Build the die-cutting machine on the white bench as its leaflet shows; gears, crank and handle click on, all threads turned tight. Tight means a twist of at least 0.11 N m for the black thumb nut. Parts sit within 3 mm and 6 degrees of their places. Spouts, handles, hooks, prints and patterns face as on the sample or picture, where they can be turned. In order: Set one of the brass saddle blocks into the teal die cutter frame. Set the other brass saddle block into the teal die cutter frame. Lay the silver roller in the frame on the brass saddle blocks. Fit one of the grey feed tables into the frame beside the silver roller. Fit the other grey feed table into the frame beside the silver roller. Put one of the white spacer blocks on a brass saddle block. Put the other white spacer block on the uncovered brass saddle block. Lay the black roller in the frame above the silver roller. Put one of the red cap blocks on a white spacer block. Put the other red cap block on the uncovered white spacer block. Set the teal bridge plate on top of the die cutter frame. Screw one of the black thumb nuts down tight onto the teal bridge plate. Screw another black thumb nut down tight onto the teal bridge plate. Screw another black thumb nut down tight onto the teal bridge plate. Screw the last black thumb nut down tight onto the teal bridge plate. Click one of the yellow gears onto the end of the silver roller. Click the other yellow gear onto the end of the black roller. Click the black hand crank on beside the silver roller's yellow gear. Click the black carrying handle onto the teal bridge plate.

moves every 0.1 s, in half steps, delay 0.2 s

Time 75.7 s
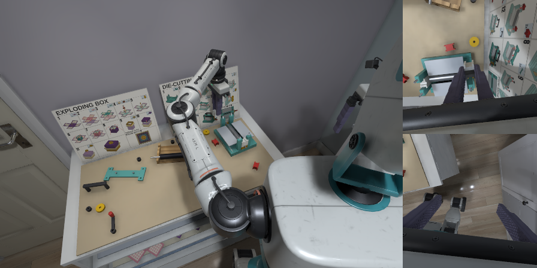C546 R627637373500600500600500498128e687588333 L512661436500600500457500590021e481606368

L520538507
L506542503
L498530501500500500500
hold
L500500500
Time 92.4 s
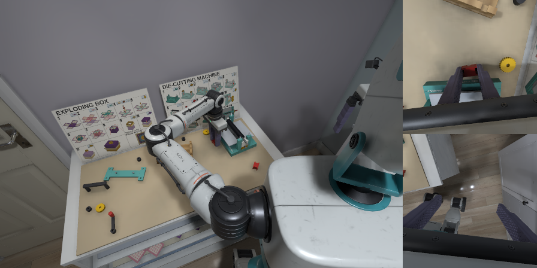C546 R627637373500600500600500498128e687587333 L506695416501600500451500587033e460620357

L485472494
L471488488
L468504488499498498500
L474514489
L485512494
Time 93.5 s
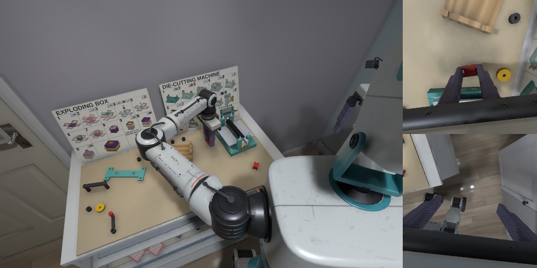C546 R627637373500600500600500498128e688587333 L499692414501600500450500587033e455619352

hold
hold
hold
L500500500500500500510
hold
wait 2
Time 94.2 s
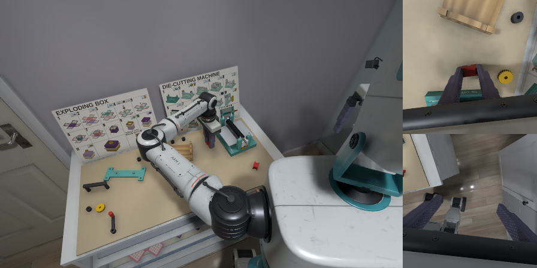C546 R627637373500600500600500498128e687587333 L499695413501600501450500587033e455620352

hold
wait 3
L500486500
L500470500
L500464500
L499468498500494500500
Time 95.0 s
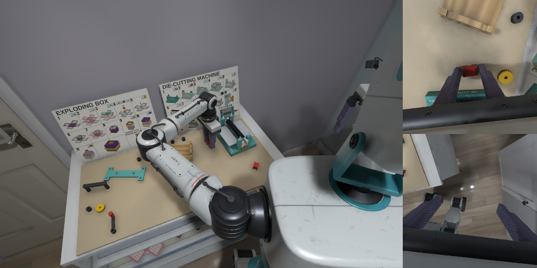C546 R627637373500600500600500498128e687587333 L499694413501600501450500587043e455620352

L500482500500462500500e501488502
L500494500498426501500e500490500
L500500500498410501500
L500502500500408500500
L500500500500408500500
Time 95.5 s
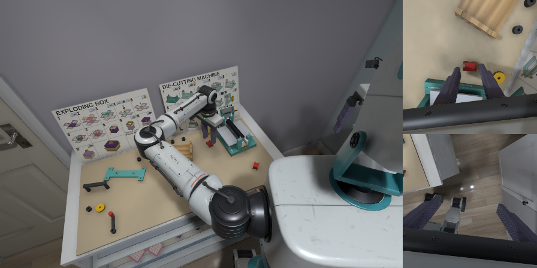C546 R627637373500600500600500498128e688587333 L499687413500600501428500569043e455617352

L500500500499408498500
L500500500499408498500e500496500
L500500500499412498497
L500494500500440500500
L500490500500470500500
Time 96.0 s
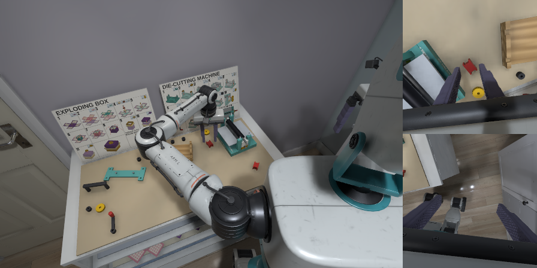C546 R627637373500600500600500498128e688587333 L499687413500600500401500489043e455617352

L500482500500482500500
L500480500498482501500
L500484500498484501500
L500492500500490500500
L500496500500494500500
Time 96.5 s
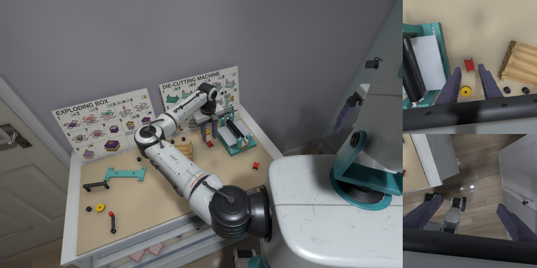C546 R627637373500600500600500498128e688587333 L499684413500600500411500455040e455616353

hold
hold
hold
L500518500
L498534501
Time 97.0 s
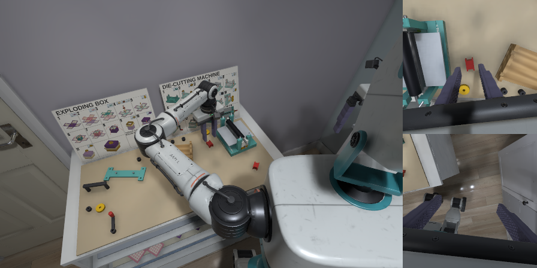C546 R627637373500600500600500498128e688587333 L499683413500600500414500450040e455616353

L498540501
L501538502
L501530502503500501500
L500520500
L499510498
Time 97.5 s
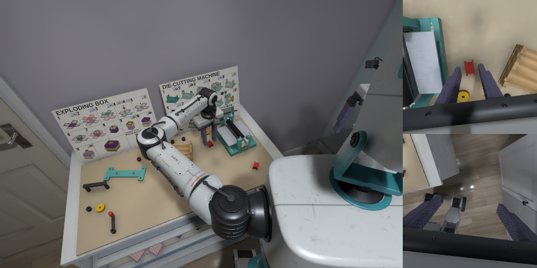C546 R627637373500600500600500498128e688587333 L499691414500600500413500450040e455619353

hold
hold
L500500500500502500460
hold
hold
hold
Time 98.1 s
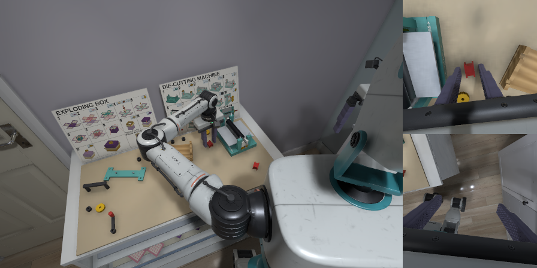C546 R627637373500600500600500498128e688587333 L499693414500600501413500450040e455620353

hold
hold
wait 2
L501486502
L501474502500494500500
L502480499500464500500e501488502
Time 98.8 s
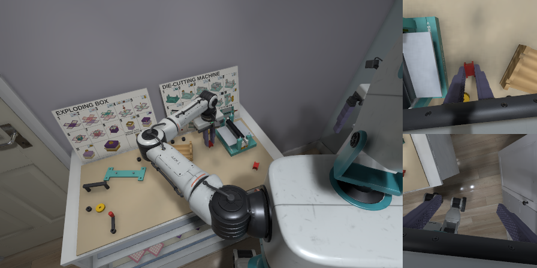C546 R627637373500600500600500498128e688587333 L499693413499600500413500451021e455620353

L501494497499434498500e501494502
L500500500499422498500
L500502500500418500500
L500500500500418500500e501500502
L500498500500422500500
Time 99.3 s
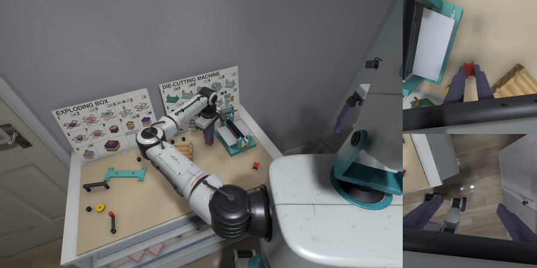C546 R627637373500600500600500498128e688586333 L499690414500600500447500415021e455619353

L506482506500444500500
L513462516500466500500
L523446526500470500500
Re498500501 L533440535500466500500e538470532
L537438539501466502500
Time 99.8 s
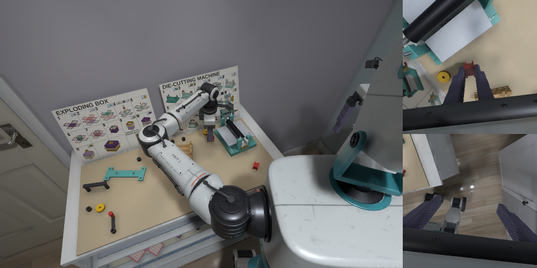C546 R627637373500600500600500498128e688587333 L501684416500600500498500400021e457618354

L536440542501464502500
L538442545500464500500
L541444546500466500500
L547444552501476502500
L549450557503486501500
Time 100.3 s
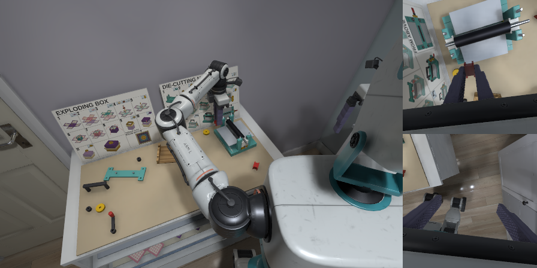C546 R627637373500600500600500498128e688587333 L511668427500600499532499405021e470610363

L543484550503494501500
L531522536
L515546519
L504548507
L498532501
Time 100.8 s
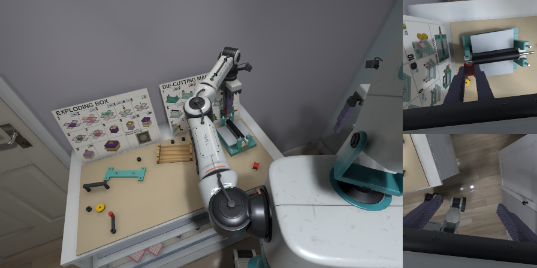C546 R627637373500600500600500498128e688587333 L522664439499600499541500409021e491606371

hold
hold
hold
L500506500
L500514500499498498500
L499520498
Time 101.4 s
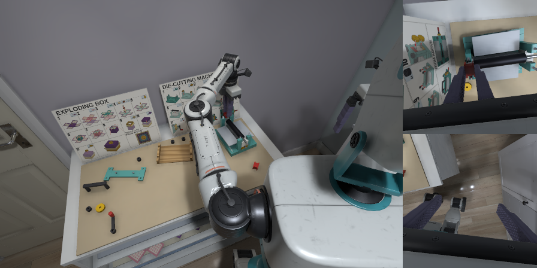C546 R627637373500600500600500498128e688587333 L522669439499600500541500409021e491610372

L500520500
L500518500
L500516500e501498502
L500510500e501496502
hold
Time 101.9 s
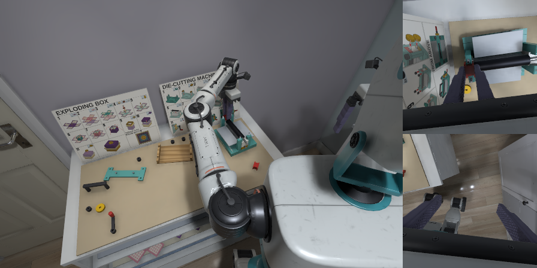C546 R627637373500600500600500498128e688587333 L522674439500600500541500409021e490612372

hold
hold
L500500500500500500510
hold
hold
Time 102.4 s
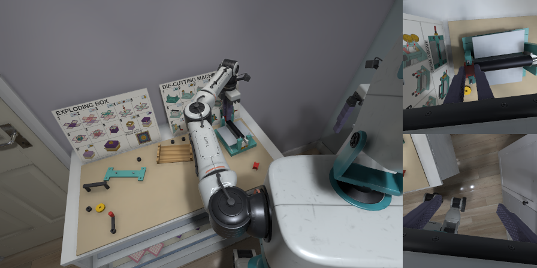C546 R627637373500600500600500498128e688587333 L522675439500600499541499409021e491612372

hold
hold
hold
L500478500500502500500
L501456497500508500510
L505452493500520500500
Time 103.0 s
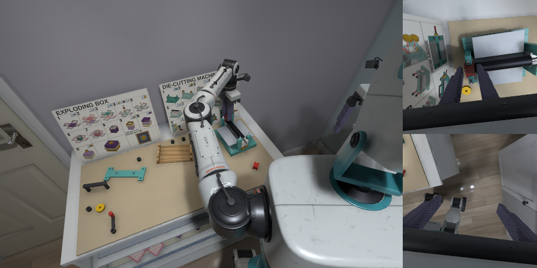C546 R627637373500600500600500498128e688587333 L522675439500600499541499409031e490612372

L506460485500532500500
L510468476500538500500
L513476470500538500500
L515484465498538501500
L517488464498538501500
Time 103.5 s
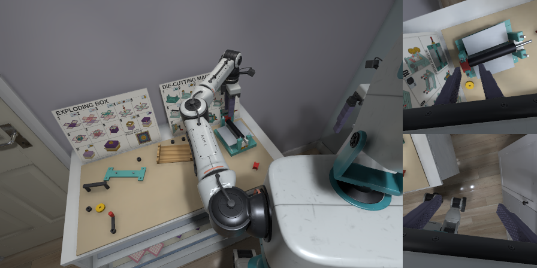C546 R627637373500600500600500498128e688587333 L524664435500600500517500401041e488607371

L518492463500536500500
L517494461499536498500e477494492
L516498462497538499500
L517500461498538501500
L517502461500538500500
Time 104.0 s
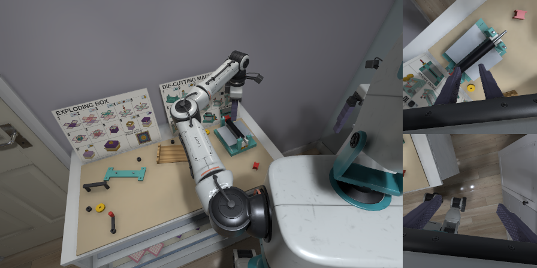C546 R627637373500600500600500498128e688587333 L528661425500600500481500402041e481606368

L517502461499538498500
L517504461497536499500
L517506461498536501500
L517506461500538500500
L517508461499538498500
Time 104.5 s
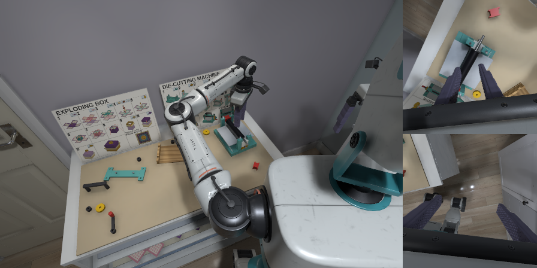C546 R627637373500600500600500498128e688587333 L533662414499600500448500415041e477607367

L518510463497536499500
L518510463498536501500e494498497
L517510464500538500500
L517510464500538500500
L517512464498538501500
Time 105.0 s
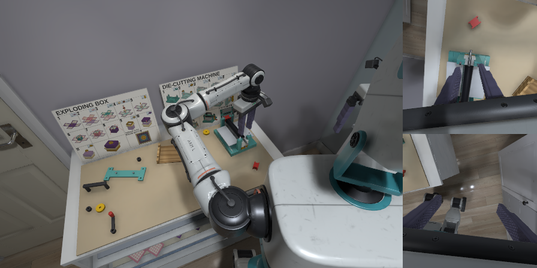C546 R627637374500600500600500498128e688587333 L538664404499600500421499439041e475608366

L517514464498538501500
L517516464499538498500
L517516464499536498500
L515518465500536500500
L518520465500538500500
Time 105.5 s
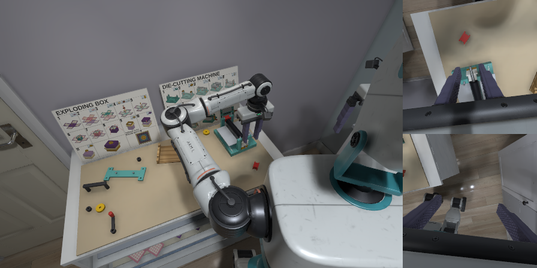C546 R627637373500600500600500498128e688587333 L542668394500600500404500471041e474610365

L516522466498538501500
L514522467498538501500
L513524470499538498500
L513528470499536498500e502508499
L512532475500536500500
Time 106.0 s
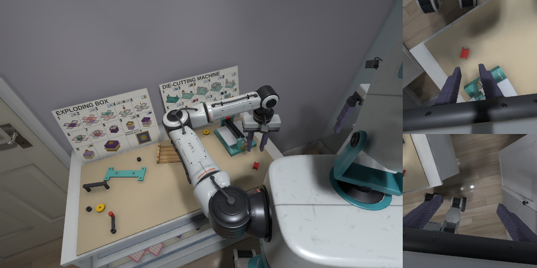C546 R627637373500600500600500498128e688587333 L547673384499600500400499507041e474613366

L510532481500536500500
L505530488500530500500
L501524493500522500500
L501512497
hold
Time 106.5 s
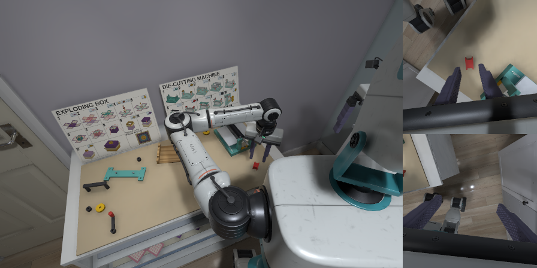C546 R627637373500600500600500498128e688587333 L549682379500600500407499538041e475617366

L500500500500500500500
hold
L500502500
L501516502499502498500
L502532504499504498500
L499540503
L500538500
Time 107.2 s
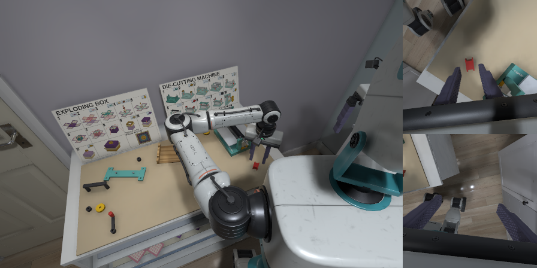C546 R627637373500600500600500498128e688587333 L549684379500600500409500541041e475619366

L500530500
L500520500
L500510500
hold
hold
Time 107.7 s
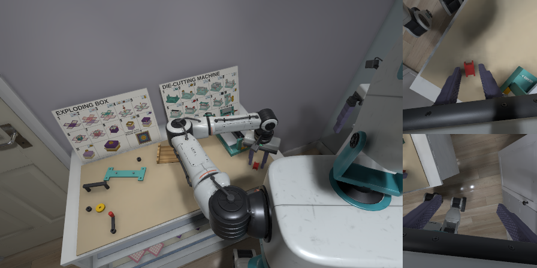C546 R627637373500600500600500498128e688587333 L549693379500600500409500542041e475623366

L500500500500500500460
hold
hold
hold
hold
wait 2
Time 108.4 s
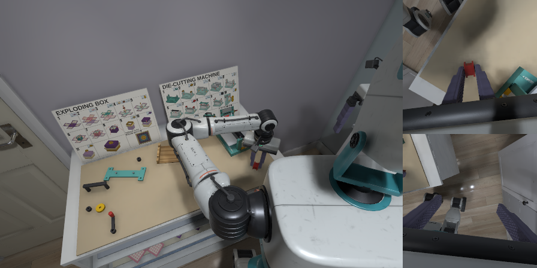C546 R627637373500600500600500498128e688587333 L549693379500600500409500542021e475623366

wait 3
L499478503500506500500
L496454509500512500500
L489442522500522500500
L485440535500534500500
L481440545500538500500
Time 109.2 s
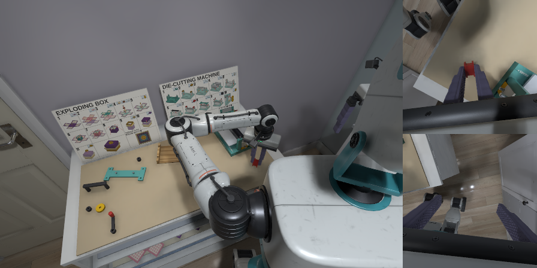C546 R627637373500600500600500498128e688587333 L548687381501600500412500548021e475621366

Re502500499 L479442545500538500500e497464499
L480444547500538500500
L478446548501540502500
L478448551501540502500
L479452550501538502500
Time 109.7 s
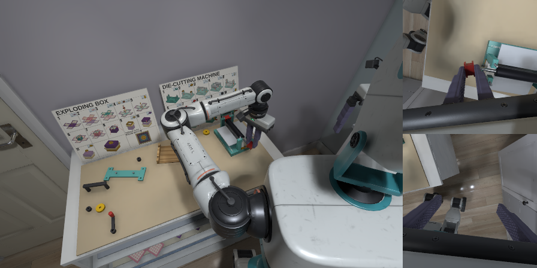C546 R627637373500600500600500498128e688587333 L543671393501600499434501575021e473612365

L483470544500530500500
L486496533502522499500
L492524518503512501500
L497542506
L500532500
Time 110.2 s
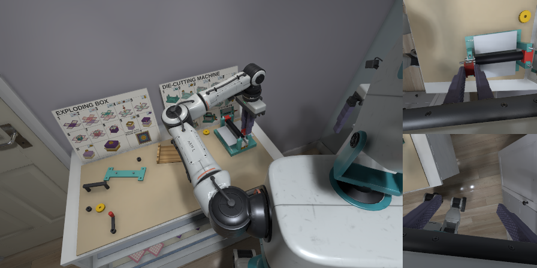C546 R627637373500600500600500498128e688587333 L539664404501600500458500591021e475609366

L500512500500500500500
hold
hold
L499508498
L501516497
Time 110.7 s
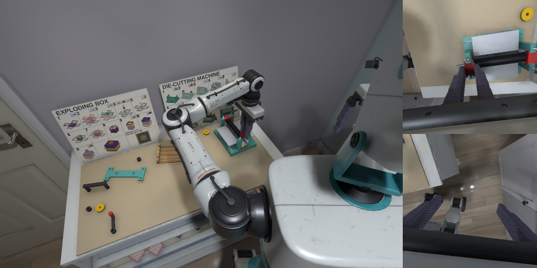C546 R627637373500600500600500498128e688587333 L538669404500600500459500591021e475612366

L502520499
L500520500
L500520500
L500516500
L500510500
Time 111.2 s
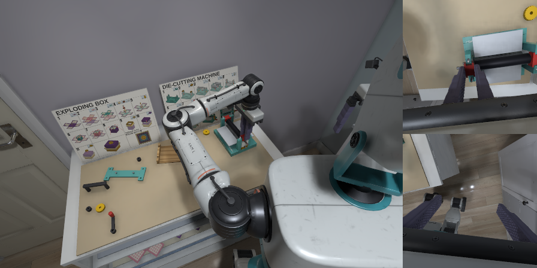C546 R627637373500600500600500498128e688587333 L539673404500600500459500591021e474614366

hold
hold
L500500500499500498510
hold
L500500500500500500500
hold
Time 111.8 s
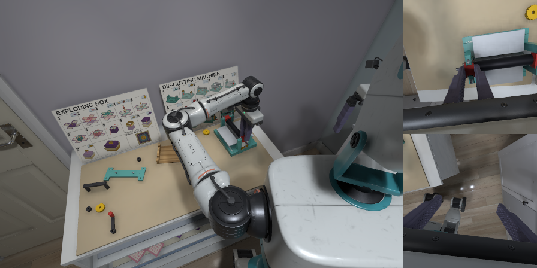C546 R627637373500600500600500498128e688587333 L539675404500600500459500591021e474615366

hold
hold
Re500500500 L498476501500498500500e499482498
L495454498500492500522
L474452494500480500500
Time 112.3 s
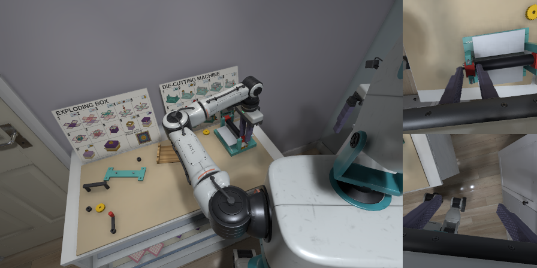C546 R627637373500600500600500498128e688587333 L538675404500600500459500591031e474615366

L453464489500468500500
L439476488500464500500
L435486485500464500500
L432494484500462500500
L432498484498462501500
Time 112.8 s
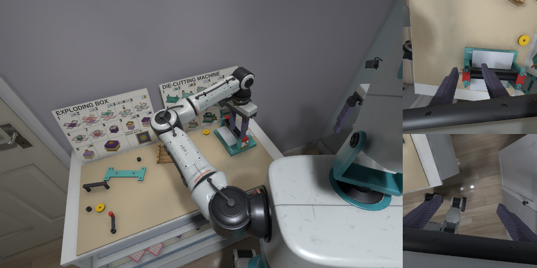C546 R627637373500600500600500498128e688587333 L528664402500600500438500578053e467610362

L432502484498462501500
L432504484500462500500e454500457
L432506484500464500500e455500454
L433506486498464501500e460498456
L433506486498462501500e462504455
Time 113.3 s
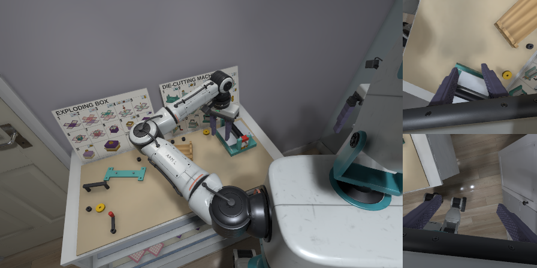C546 R627637373500600500600500498128e688587333 L509664398501600501414500551053e453611351

L433506486500462500500
L431508485500464500500
L432508484500464500500
L433510486498462501500
L433510486498462501500
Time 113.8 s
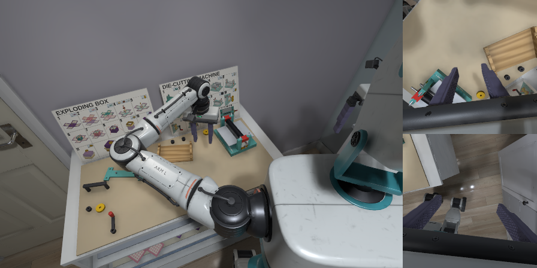C546 R627637373500600500600500498128e688586333 L490666394501600501402500518053e443612338

L433510486500464500500
L433510486500464500500
L432510484500462500500
L432512484500462500500
L433512486498464501500
